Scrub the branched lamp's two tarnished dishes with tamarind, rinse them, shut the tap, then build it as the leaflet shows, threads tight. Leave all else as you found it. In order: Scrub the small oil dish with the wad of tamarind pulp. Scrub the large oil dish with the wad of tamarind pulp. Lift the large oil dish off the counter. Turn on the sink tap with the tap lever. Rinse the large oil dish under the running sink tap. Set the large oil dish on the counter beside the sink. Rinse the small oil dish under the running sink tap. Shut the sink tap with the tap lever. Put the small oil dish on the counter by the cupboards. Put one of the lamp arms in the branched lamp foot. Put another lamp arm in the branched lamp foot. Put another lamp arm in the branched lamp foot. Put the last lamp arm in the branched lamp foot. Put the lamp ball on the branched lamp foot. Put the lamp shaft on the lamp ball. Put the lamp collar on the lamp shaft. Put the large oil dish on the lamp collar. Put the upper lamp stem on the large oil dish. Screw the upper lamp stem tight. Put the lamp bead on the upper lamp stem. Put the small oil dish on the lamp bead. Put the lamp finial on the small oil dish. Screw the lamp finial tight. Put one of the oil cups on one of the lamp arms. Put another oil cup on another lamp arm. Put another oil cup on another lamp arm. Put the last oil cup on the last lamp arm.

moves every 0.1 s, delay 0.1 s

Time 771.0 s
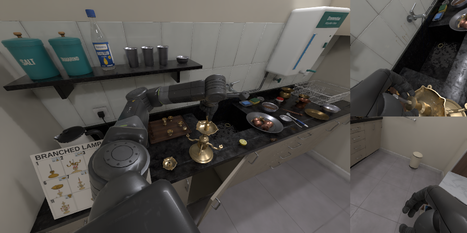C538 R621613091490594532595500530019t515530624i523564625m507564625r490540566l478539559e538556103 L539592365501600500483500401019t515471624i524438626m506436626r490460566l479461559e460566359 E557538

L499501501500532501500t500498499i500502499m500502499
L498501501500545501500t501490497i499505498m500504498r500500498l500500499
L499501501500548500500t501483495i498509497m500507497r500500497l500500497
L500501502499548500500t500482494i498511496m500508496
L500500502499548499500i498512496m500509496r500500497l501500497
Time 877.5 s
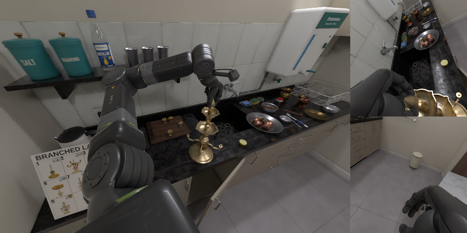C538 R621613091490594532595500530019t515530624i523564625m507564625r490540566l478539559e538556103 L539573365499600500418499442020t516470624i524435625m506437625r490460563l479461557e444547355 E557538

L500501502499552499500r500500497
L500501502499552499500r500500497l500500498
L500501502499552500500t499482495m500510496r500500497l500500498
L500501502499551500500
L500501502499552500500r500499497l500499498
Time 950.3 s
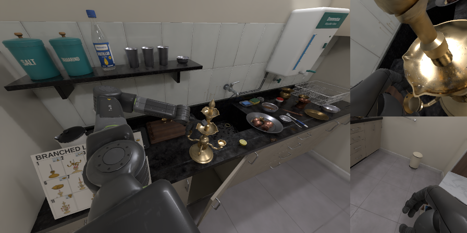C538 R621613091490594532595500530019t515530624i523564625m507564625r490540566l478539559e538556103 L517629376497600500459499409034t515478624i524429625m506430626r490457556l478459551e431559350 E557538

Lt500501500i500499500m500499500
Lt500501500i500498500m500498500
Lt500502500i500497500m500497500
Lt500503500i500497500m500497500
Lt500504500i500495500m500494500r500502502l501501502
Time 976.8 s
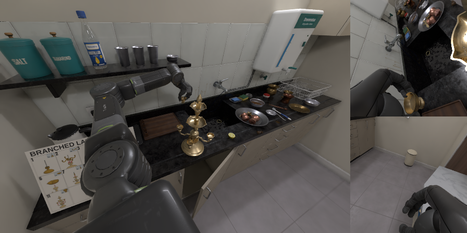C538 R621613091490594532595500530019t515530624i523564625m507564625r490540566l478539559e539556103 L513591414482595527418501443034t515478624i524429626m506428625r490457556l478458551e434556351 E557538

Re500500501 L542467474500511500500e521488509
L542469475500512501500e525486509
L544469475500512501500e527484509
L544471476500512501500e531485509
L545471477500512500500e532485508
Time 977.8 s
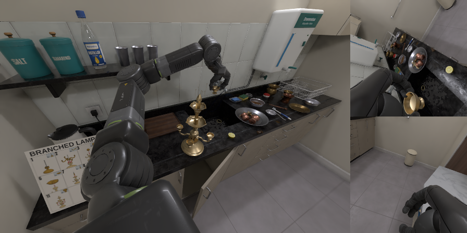C538 R621613091490594532595500530019t515530624i523564625m507564625r490540566l478539559e538556103 L551565393492594533403500477034t516478624i524429626m506428625r490457556l478458551e459543358 E557538

L502499501
hold
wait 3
L501500502
L501500503
hold
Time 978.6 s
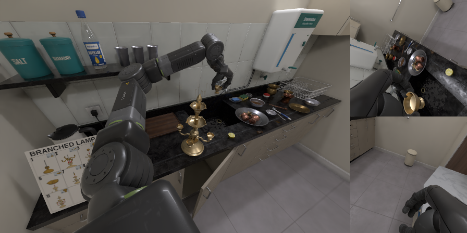C538 R621613091490594532595500530019t515530624i523564625m507564625r490540566l478539559e538556103 L551564392492594533403500477034t516478624i524429626m506428625r490457556l478458551e460543358 E557538

hold
hold
B502498503
B507494512
B516487525
L504501501 B525480538
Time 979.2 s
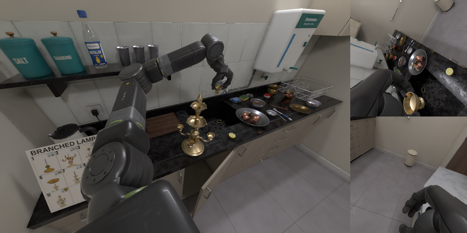C538 R621613091491594532595499530019t515530624i523564625m507564625r490540566l478539559e542556103 L552564393493594533403500477034t516478624i524429626m506428625r490457556l478458551e462543357 E557538

B533474550
B540469560
B546465568
B551462576
B554460581
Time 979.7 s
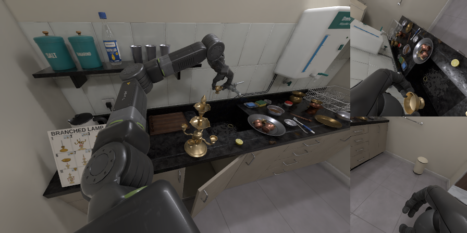C538 R621613091490594532595500530019t515530624i523564625m507564625r490540566l478539559e546556104 L552565393492594533403500477034t516478624i524429626m506428625r490457556l478458551e461543357 E557538

B555460582
B554460581
B552462578
B548464572
B544467565
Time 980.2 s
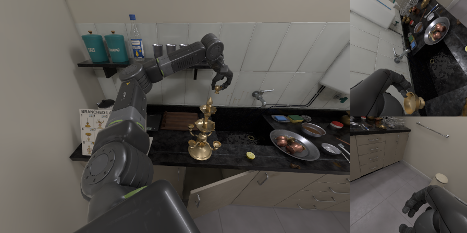C538 R621614091490594532595500530019t515530624i523564625m507564625r490540566l478539559e543556105 L551565393492594533403500477034t516478624i524429626m506428625r490457556l478458551e459543357 E557538

B537471557
B529477545
Lt499491499 B521483533
B513490519
B505495509
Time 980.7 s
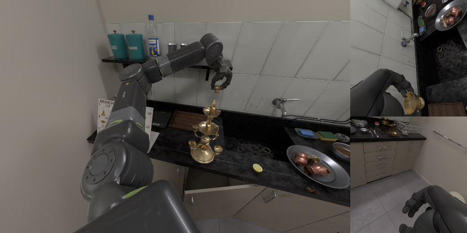C538 R620614091489594531595501531019t515530624i523564625m507564625r490540566l478539559e537556104 L551565393492594533403500477034t515478624i524429626m506428625r490457556l478458551e458543358 E557538

B501493509
B502485518
B504474530
Lt502491499 B507465541
B509456552
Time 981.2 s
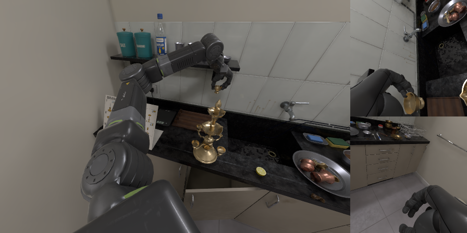C538 R621612090491595531595499530019t515530624i523564625m507564625r490540566l478539559e544557101 L552565392493594533403500477034t514478625i524429626m506428625r490457556l478458551e462543354 E557538

B511449561
B512444567
B513441571
B514438575
B514437577
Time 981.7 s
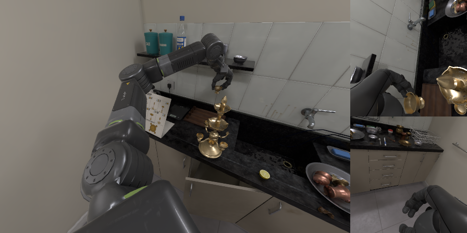C538 R621613091490594532595500530019t515530624i523564625m507564625r490540566l478539559e544556102 L552564393492594533403500477034t516478625i524429626m506428625r490457556l478458551e460543354 E557538

B514438575
B514440573
B513443568
B511449561
Lt500491498 B509456553
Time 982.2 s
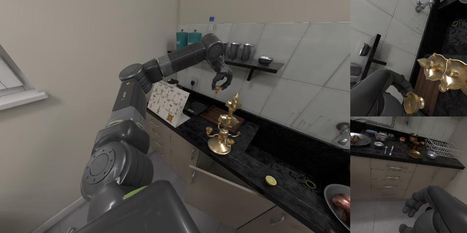C538 R621614091490594532595500530019t515530624i523564625m507564625r490540566l478539559e542556103 L552564393492594533403500477034t516478625i524429626m506428625r490457556l478458551e459543356 E557538

B507464544
B505473533
B504482521
B502492510
hold
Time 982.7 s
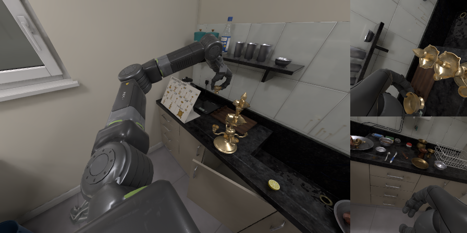C538 R620613091490594532595500530019t515530624i523564625m507564625r490540566l478539559e537556104 L551564394492594533403500477034t515478625i524429626m506428625r490457556l478458551e459543359 E557538

hold
hold
hold
hold
hold
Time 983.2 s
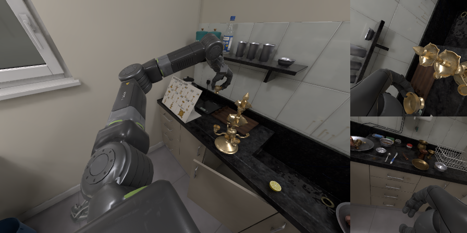C538 R621613090490594532595500530019t515530624i523564625m507564625r490540566l478539559e538556103 L552565393492594533403500477034t515478625i524429626m506428625r490457556l478458551e460543358 E557538

hold
hold
hold
L514503503500498500500
L530505503500496500500
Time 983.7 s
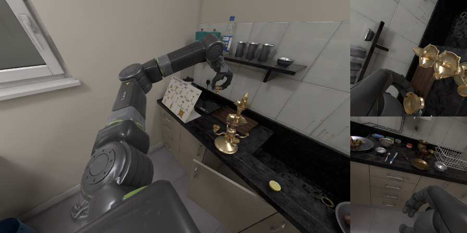C538 R621613091490594532595500530019t515530624i523564625m507564625r490540566l478539559e538556103 L552564393492594533403500477034t515478625i524429626m506428625r490457556l478458551e461543358 E557538

L547508504500494500500
L555509505500493500500
L560511505500492500500
L560511505500492500500e561493489
L559512505501492500500e563495484
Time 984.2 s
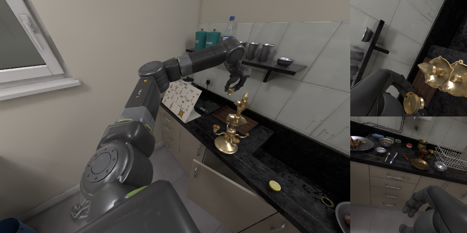C538 R621613091490594532595500530019t515530624i523564625m507564625r490540566l478539559e538556103 L575569395488594531406499466034t515478625i524429626m506428625r490457556l478458551e486540357 E557538

L558514504501491500500e566500479
L557520502501490499500e566506474
L554527499501489499500e565511469
L549535496501488500500e563516462
L543540493501487500500
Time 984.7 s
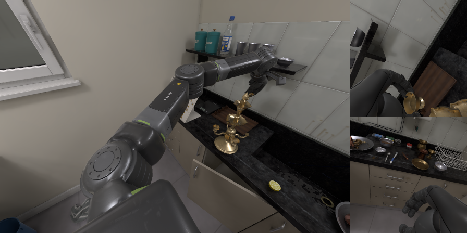C538 R621613091490594532595500530019t515530624i523564625m507564625r490540566l478539559e537556103 L602578395483594529412499452034t515478625i524429626m506428625r490457556l478458551e518543344 E557538

L532546489501486499500
L521550486501486499500
L507553484501486499500
L497554482500488500500
L488553481500489500500
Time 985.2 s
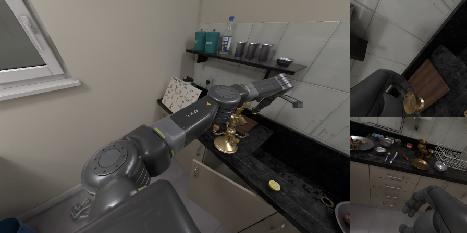C538 R620613091490594532595500530019t515530624i523564625m507564625r490540566l478539559e537556104 L613602389477594525426500433034t515478625i524429626m506428625r490457556l478458551e531555333 E557538

L486550481500490500500e490515511
L487541483500491500500e493512507
L491530488500493500500e498508501
L495516493
hold
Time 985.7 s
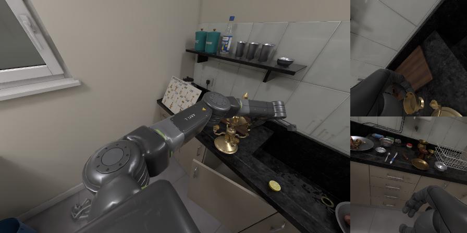C538 R620613091490594532595500530019t515530624i523564625m507564625r490540566l478539559e537556103 L608623380474594522436500423034t515478625i524429626m506428625r490457556l478458551e529561336 E557538

hold
hold
hold
hold
hold
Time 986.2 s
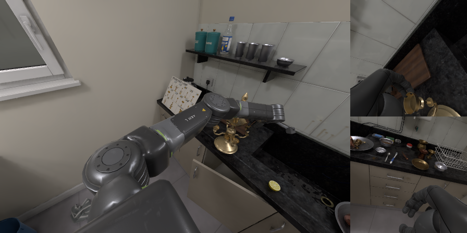C538 R620614091490594532595500530019t515530624i523564625m507564625r490540566l478539559e537556103 L608624380474594522436500423034t515478625i524429626m506428625r490457556l478458551e529561336 E557538

L499499500
hold
hold
L499499501
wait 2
L500500500
L501502499
L502504498499500501500
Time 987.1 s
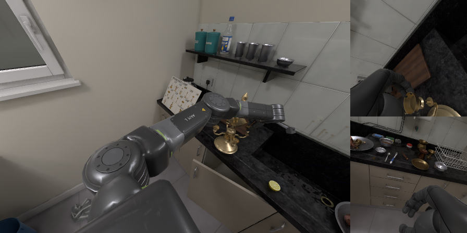C538 R620614091490594532595500530019t515530624i523564625m507564625r490540566l478539559e537556103 L608623380474594522436500423034t515478625i524429626m506428625r490457556l478458551e529561336 E557538

L503504497t499491499
L503504498500500501500
L501504499500500501500
L500505501
L500505501
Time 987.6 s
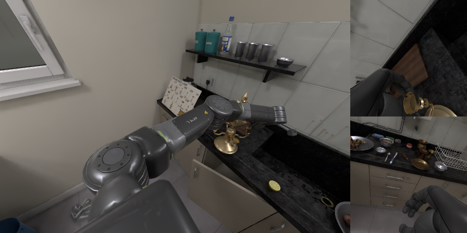C538 R620614091490594532595500530019t515530624i523564625m507564625r490540566l478539559e537556103 L609626379472594521437498423034t514479625i524430626m506428625r490457556l478458551e531563334 E557538

L500505501
L499505501
L499505501
L499505501
L499504501t501491498
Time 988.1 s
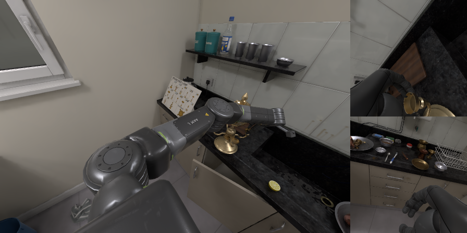C538 R620614091490594532595500530019t515530624i523564625m507564625r490540566l478539559e537556103 L609629379472594521437498423034t514479625i524430626m506428625r490457556l478458551e531565333 E557538

hold
hold
hold
Lt501493499i499504499m500503499
Lt500497500i500501500m500501500
